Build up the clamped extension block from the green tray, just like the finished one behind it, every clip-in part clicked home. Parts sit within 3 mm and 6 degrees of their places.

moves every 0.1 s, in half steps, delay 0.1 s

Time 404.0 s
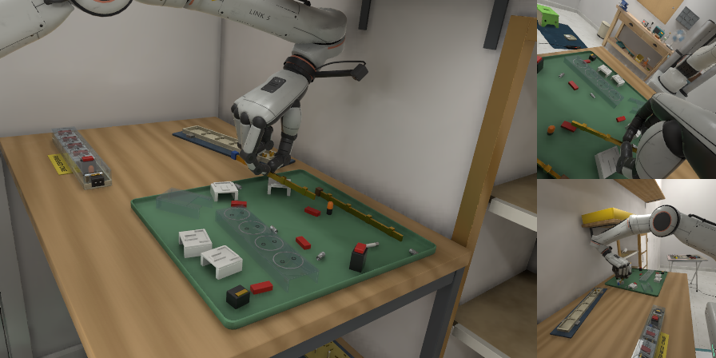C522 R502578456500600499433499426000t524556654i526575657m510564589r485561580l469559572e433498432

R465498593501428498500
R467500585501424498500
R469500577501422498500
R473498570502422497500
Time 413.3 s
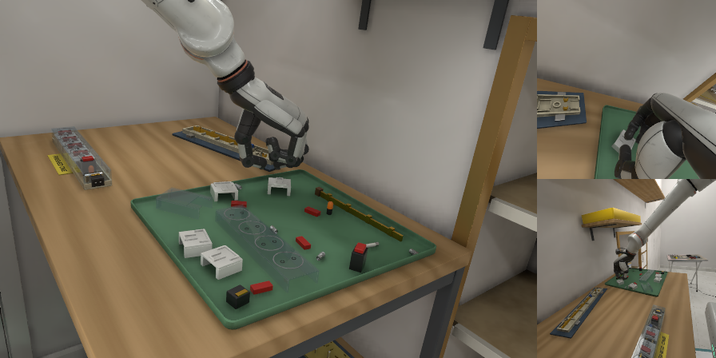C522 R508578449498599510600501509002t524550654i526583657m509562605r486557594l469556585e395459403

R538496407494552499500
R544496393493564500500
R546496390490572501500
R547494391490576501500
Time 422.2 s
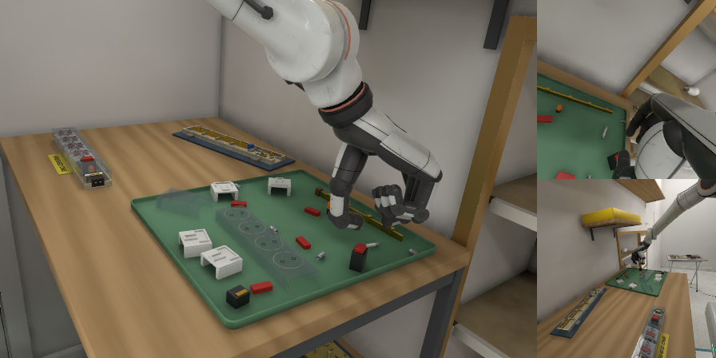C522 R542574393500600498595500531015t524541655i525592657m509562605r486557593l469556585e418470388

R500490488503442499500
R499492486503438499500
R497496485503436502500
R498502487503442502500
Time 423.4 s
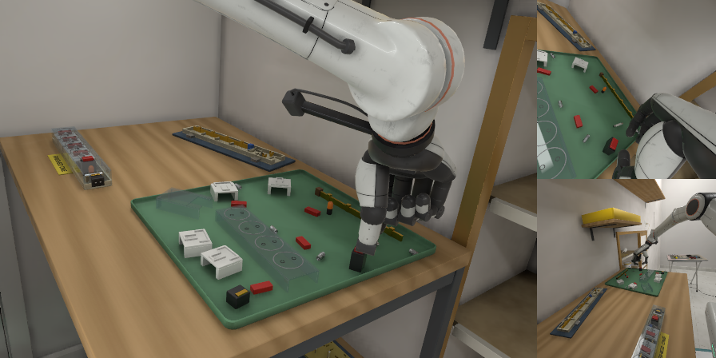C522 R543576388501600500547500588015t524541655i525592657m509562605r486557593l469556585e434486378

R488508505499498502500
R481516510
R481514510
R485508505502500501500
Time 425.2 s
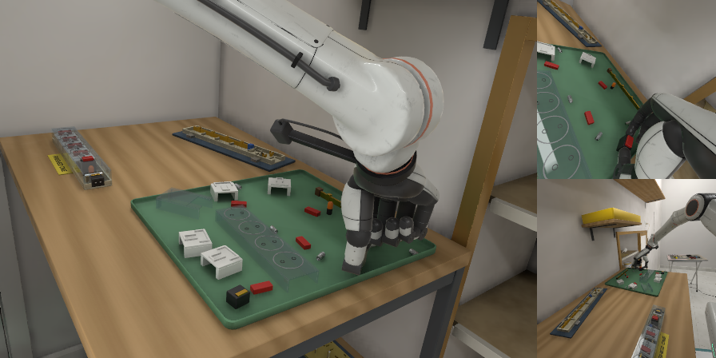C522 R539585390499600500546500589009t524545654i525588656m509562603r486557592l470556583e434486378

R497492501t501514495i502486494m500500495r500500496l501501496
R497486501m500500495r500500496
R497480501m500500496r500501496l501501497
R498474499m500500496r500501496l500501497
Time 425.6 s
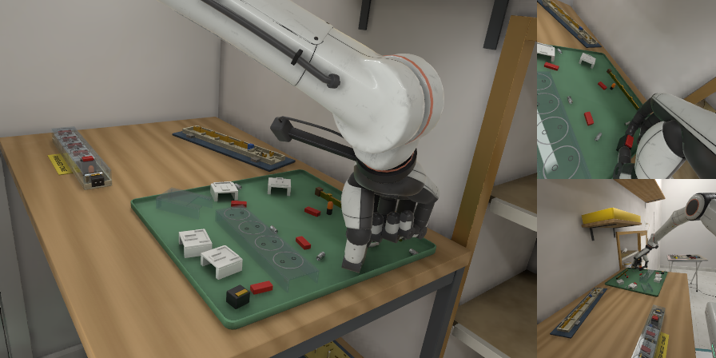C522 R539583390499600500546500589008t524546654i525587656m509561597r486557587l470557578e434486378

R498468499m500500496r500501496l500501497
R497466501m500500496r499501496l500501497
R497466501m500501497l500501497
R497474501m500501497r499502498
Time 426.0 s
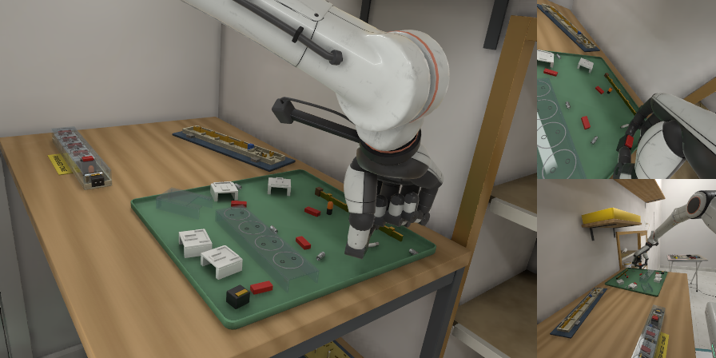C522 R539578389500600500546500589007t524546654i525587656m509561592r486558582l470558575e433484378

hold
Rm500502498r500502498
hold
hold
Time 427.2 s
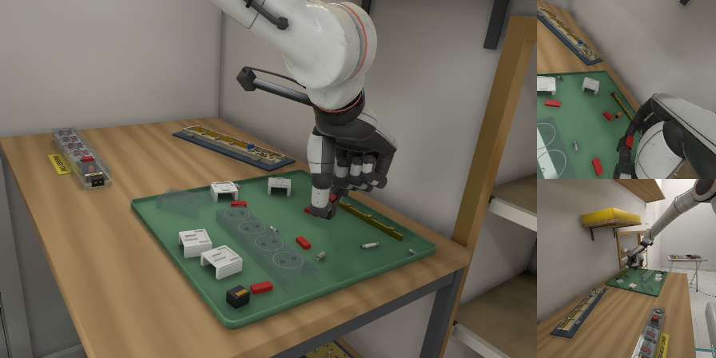C522 R528575412502600496551502586009t524546654i525587656m509564588r486560580l469559573e421472388

R442496607495506497500
R441496609495506497500
R442496607496506495500
R442498607498508496500
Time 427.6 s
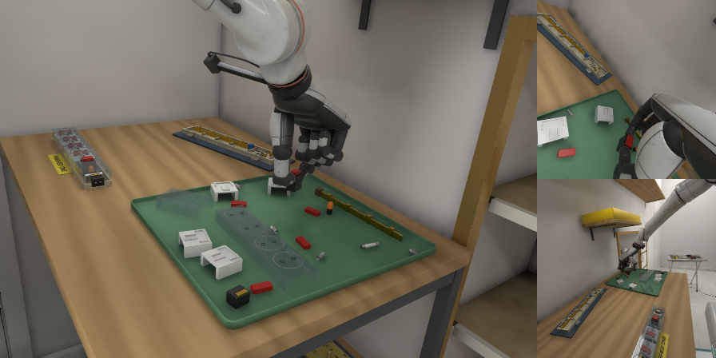C522 R515575435504600492555505583009t524546654i525587656m509564588r486560580l469559573e409465397

R442498607497508498500
R441498609495506497500
R442498607496506495500
R442498607497508498500
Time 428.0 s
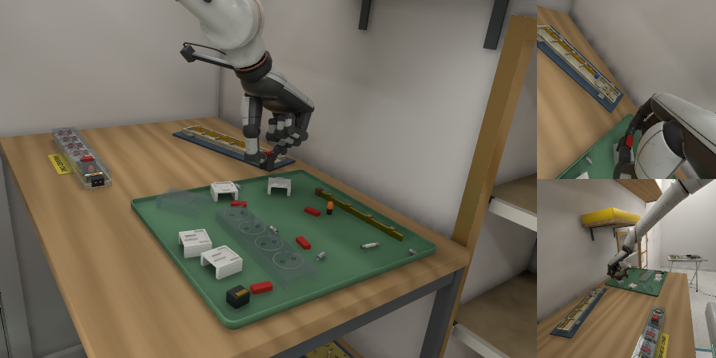C522 R502575462506599487561506579009t524546654i525587656m509564588r486560580l469559573e398461405

R442496607497508498500
R445498607497506498500
R458498600498506496500
R477498591498506496500
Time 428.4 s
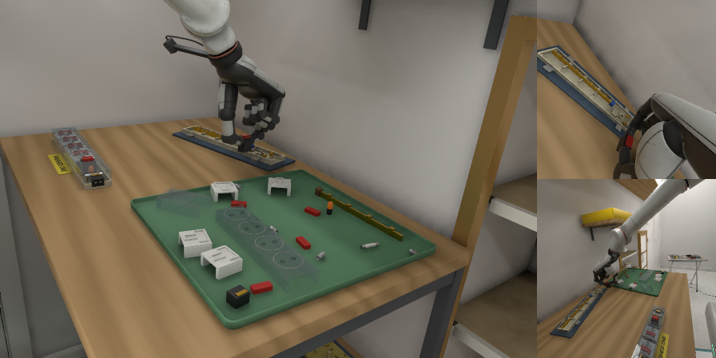C522 R491575485507598483565508576009t524546654i525587656m509564588r486560580l469559573e395461413

R504500576
R523504564500502500500
R532508544
R534510529
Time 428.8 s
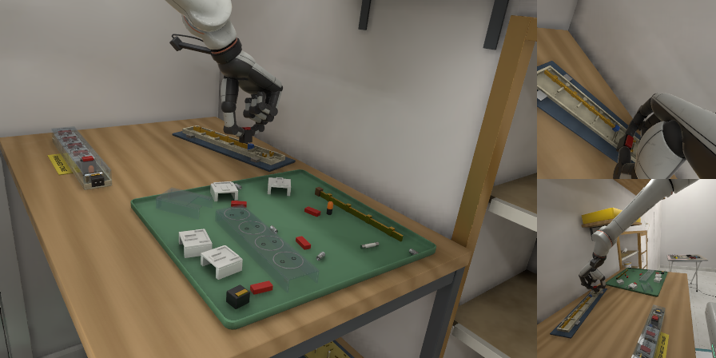C522 R494576499507598482567509574009t524546654i525587656m509564588r486560580l469559573e401466422

R524510514
R511506504
R504502498
hold
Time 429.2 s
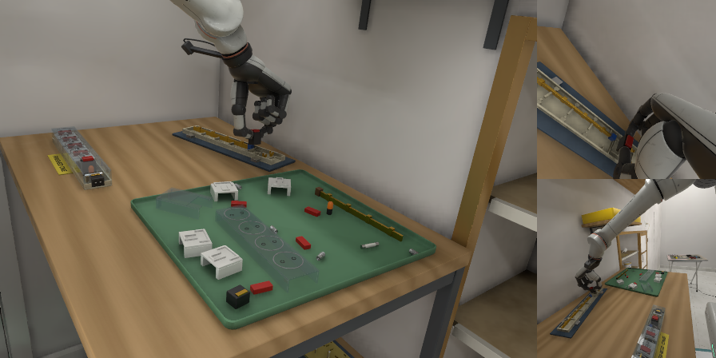C522 R498578501507598482567508574009t524546654i525587656m509564588r486560580l469559573e404468424

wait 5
R499498497
hold
hold
R502500497501502498500
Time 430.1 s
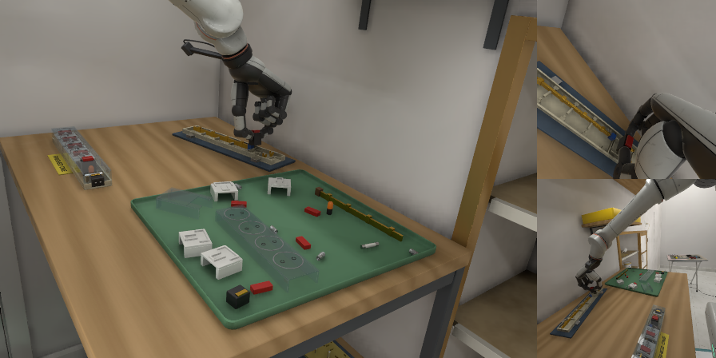C522 R498578501508598482567508574009t524546654i525587656m509564588r486560580l469559573e404468424

R504502498
R501506498
R501512498
R499514497
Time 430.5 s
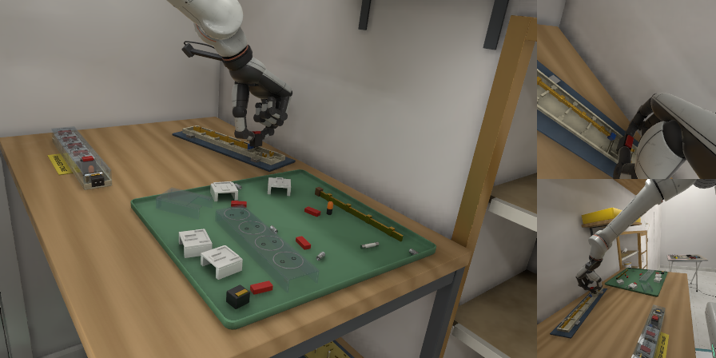C522 R499579501508598483567507574009t524546654i525587656m509564588r486560580l469559573e405469424

R498514499
R499508502501500498500
R498502503
R497498501510498503500
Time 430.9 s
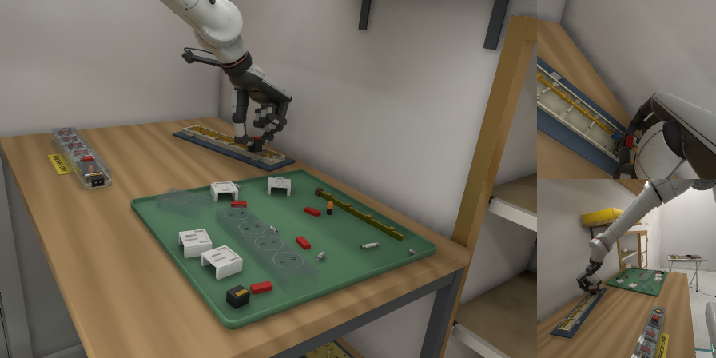C522 R499582501509598483567507574009t524546654i525587656m509564588r486560580l469559573e405469425

R500500496521498508500
R503500490525498508500t503514494
R502500492524500507500
R502500492522500506500
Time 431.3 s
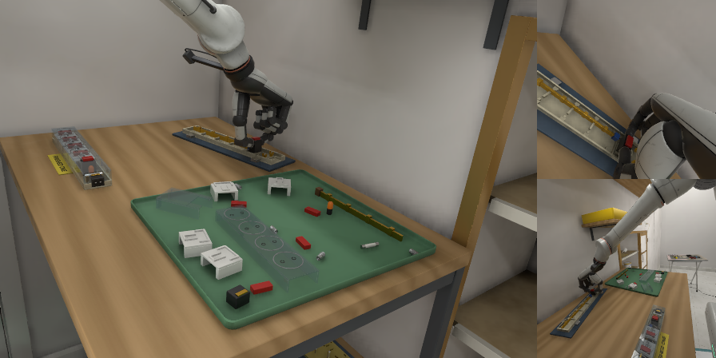C522 R499583501504600496566500575009t524546654i525587657m509564588r486560580l469559573e406468421

R503500495514500504500
R502500497507502504500
hold
R500500500
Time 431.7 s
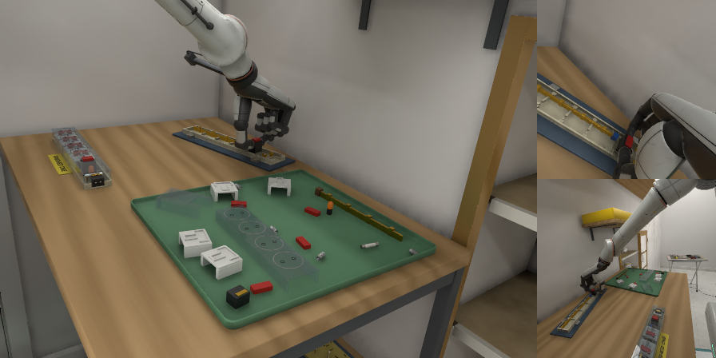C522 R499583501501600505566496575009t525545654i525587656m509564588r486560580l469559573e407468420

hold
hold
R498502499499500497500
R498506499496500495500
R498512496
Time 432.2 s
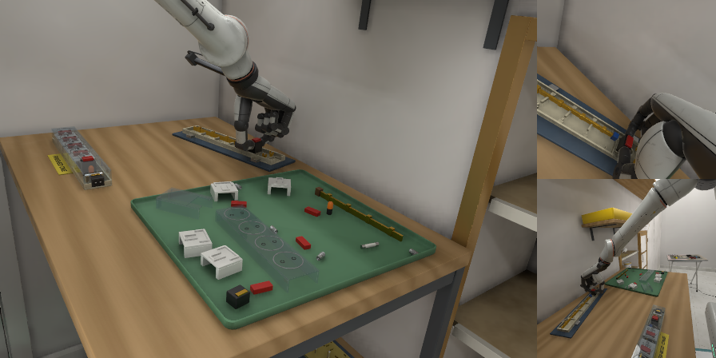C522 R499583501502600504566495575009t525545654i525587656m509564588r486560580l469559573e407468420

R498516496
R498520496500500500500
R498524496
hold
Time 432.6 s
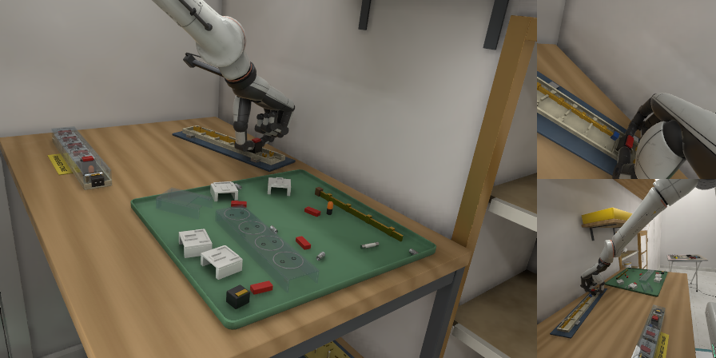C522 R499584501504600504566494575010t525545653i525587656m509564588r486560580l469559573e407468420

hold
R498508496t501511497i502490496
R498498496t500504499i500496499
R498496496t500499500i499500500
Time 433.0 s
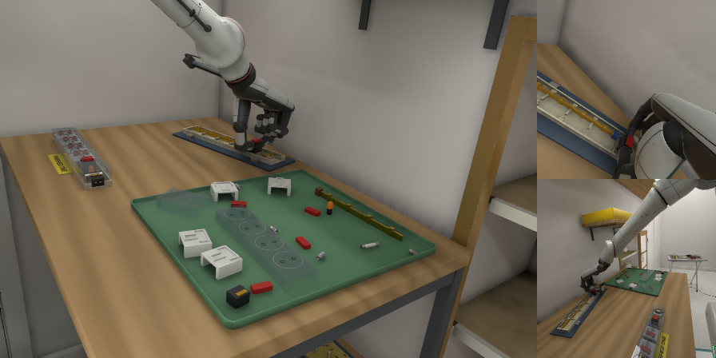C522 R499584501504600504566495575009t525545653i526587656m509564588r486560580l469559573e407468420

R498496496t500498500i500501500
R498492496t500498499i500501499
R498488496
R498482496
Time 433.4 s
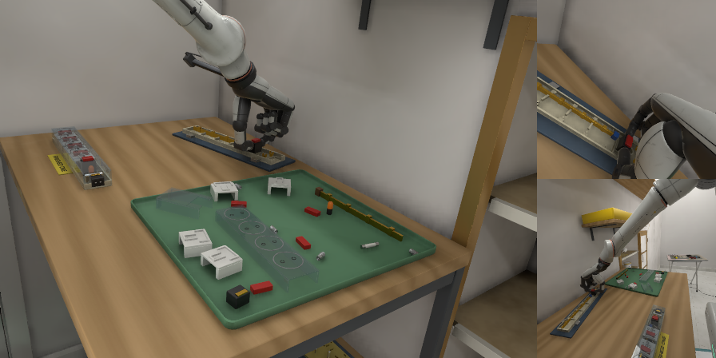C522 R499583501503600503566495575013t525543653i525589656m509564588r486560580l469559573e406468420

R499478497t500501500
R498472499
R498474499t500500501i500501500m500499504r500499502l500499502
R498482499i500502501m500499508r500496505l500498505
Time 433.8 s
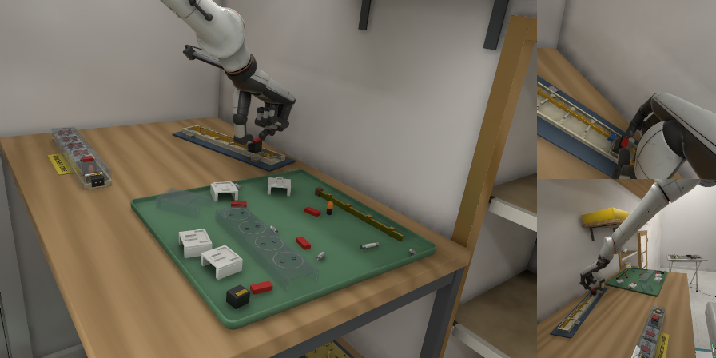C522 R499578500504600503566495575012t525543653i525589655m509564589r486560580l469559573e404466418

Rt500499502m500499508r500498508
Ri500502501m500500509r500499505l501498507
Rt499499501m500500508r500500503l501499506
R502498497t500504500i500497500m500499507r500499507l501499506
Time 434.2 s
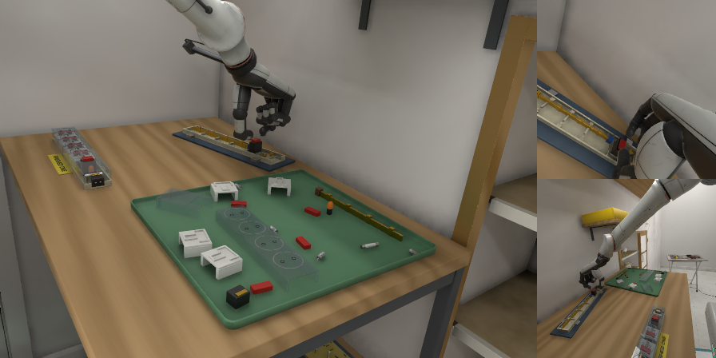C522 R499577500503600503566495575014t525542655i525591656m509563600r486558587l469556580e404466418

R504498489t500506500i500495500
R510498478500502500500t500505500i500495500
R522494455499506502500i500495500
R532492433499508502500t499501500
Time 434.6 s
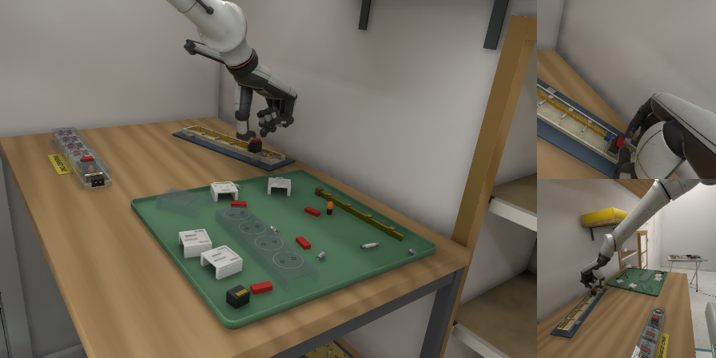C522 R500577497503600503567496574006t525547655i525587657m509562605r486557594l470555585e405466417

R543492410499510502500t499502500
R550492397499512502500t500500499i500498499
R555492389499512502500t501504498i501494498m500500497r500501497l500500497
R554492391497512501500t501500500i500499500m500500501r500501500l501500500
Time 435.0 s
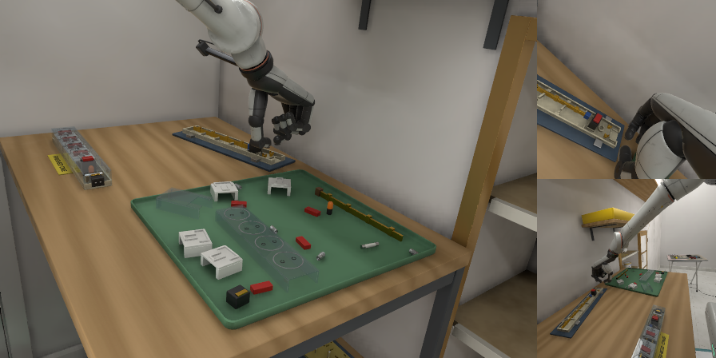C522 R510575478502600503573497568003t524549654i525584656m509562605r486557594l470556584e406465410

R555492389497512501500t501503499i501497499m500500499r500501499l501500499
R555492389497512501500t500499501i500503501m500501502r500500502l500500502
R555492389497514501500l500500501
R554494391497514501500i499502501
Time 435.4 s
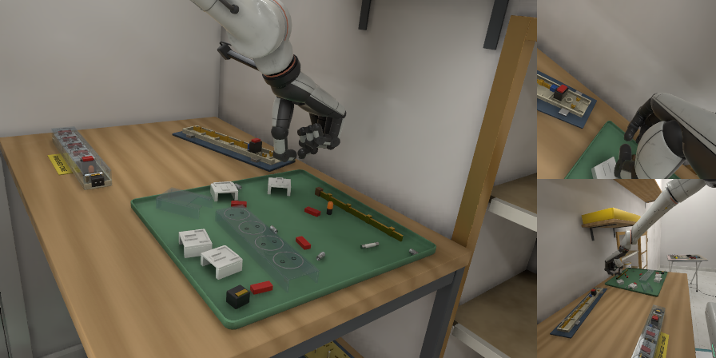C522 R523574454501600502579498562000t525550654i526582656m509562604r486557593l470556584e410466403

R554496395497512501500
R548502405499510502500
R536508426497508501500
R523514449497506501500
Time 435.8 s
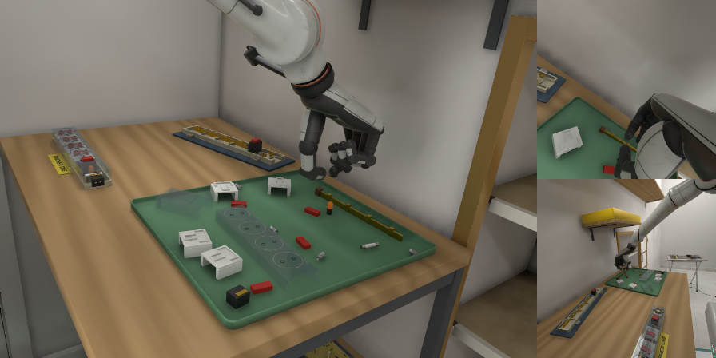C522 R533574434500600501583499555002t525550654i525584657m509562605r486557594l470555585e415468399

R512514472498504499500
R504514489
hold
R497500501
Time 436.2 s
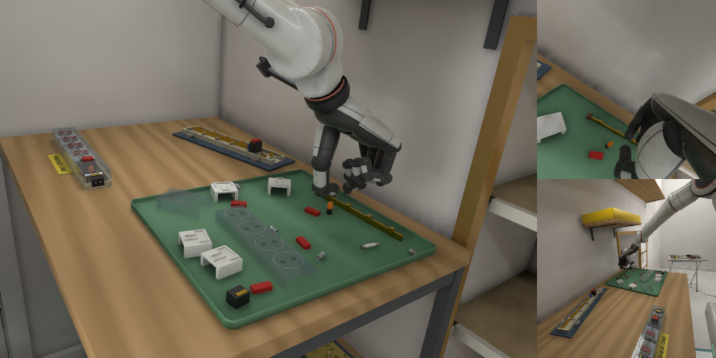C522 R537577427500600501585500553002t525550654i525584657m509562605r486557594l470555585e418470397

hold
hold
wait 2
R497498501
R496498502
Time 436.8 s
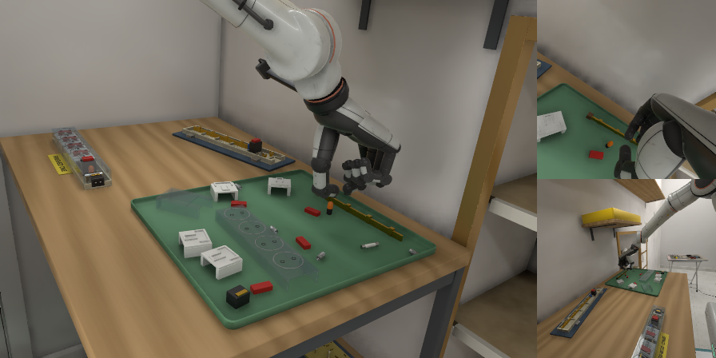C522 R537577427500600500585500553002t525550654i525584657m509562605r486557594l470555585e418470397

hold
hold
hold
R492506509
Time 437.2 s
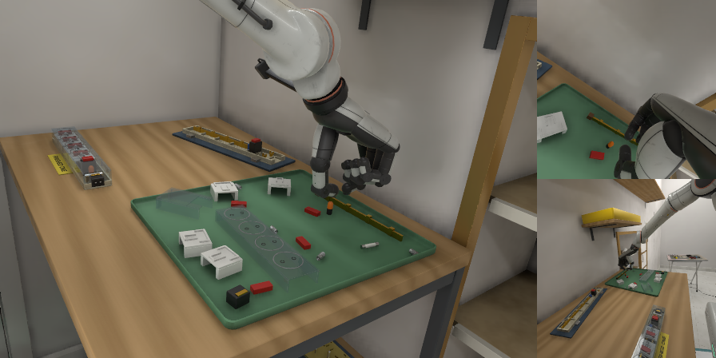C522 R536577427500600500585500553002t525550654i525584657m509562605r486557594l470555585e418470397

R486514520
R486518520
R490518513
R493518505
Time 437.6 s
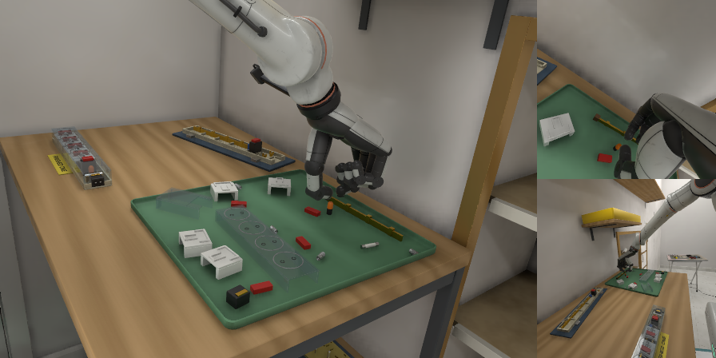C522 R534581431500600500585500553002t525550654i525584657m509562605r486557594l470555585e418470398

R496516502
R500510500
R498508499
hold
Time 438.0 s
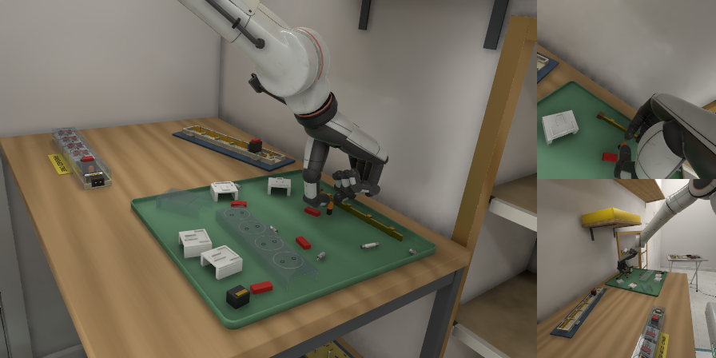C522 R534584431500600500585500553002t525550654i525584657m509562605r486557594l470555585e419471398

hold
hold
Rt500505500i501495500
hold
Rt500505500i501495500
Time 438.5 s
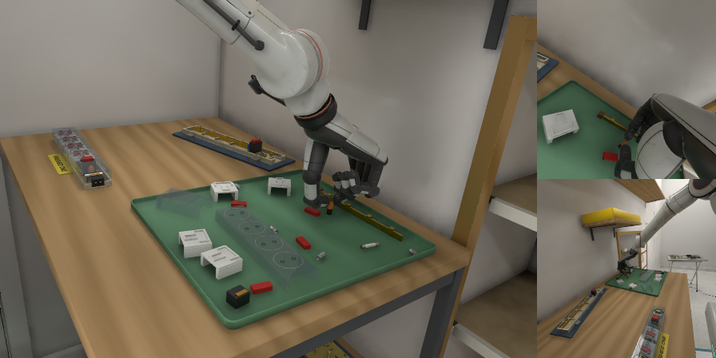C522 R534584431500600500585500553000t525553654i526580657m509562605r486557594l470555585e419471398

Rt499503500i500495500
Rt500499500i500499499
Rt500503498i500496497m500500498r500500498l500500499
Rt501507496i501493495m500499495r500500496l501500496
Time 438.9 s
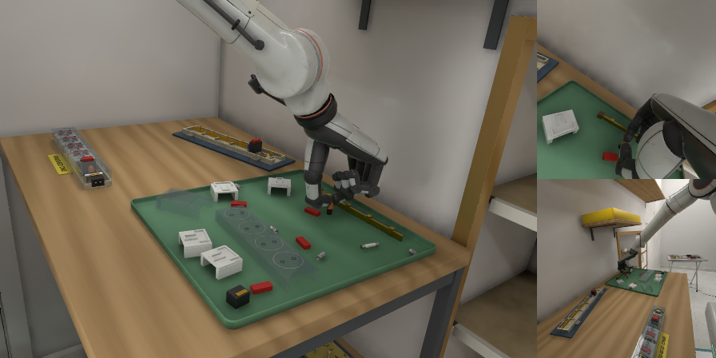C522 R534584431500600500585500553000t524554655i526578656m509562605r486557594l470555584e419471398

Rt502510495i502491495r500500496
R497496501m500500495r500500496l501501496
R497492501t501507496i501493497m500500495r500500496l501501496
R500488500t500505498i500496499r500500496
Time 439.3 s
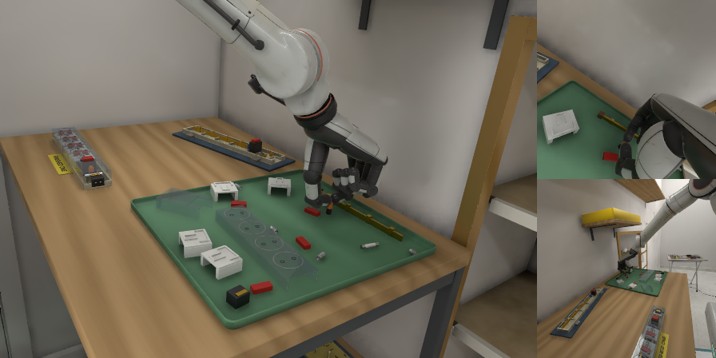C522 R534584431500600500585500553000t525554655i526578656m509562598r486557588l470556579e419471398

R500482500m500500496r500501496l500501497
R498474499i501496498m500500496r499501496l500501497
R498468499m500500496r499501496l500501497
R500466500m500501496r499501496l500501497
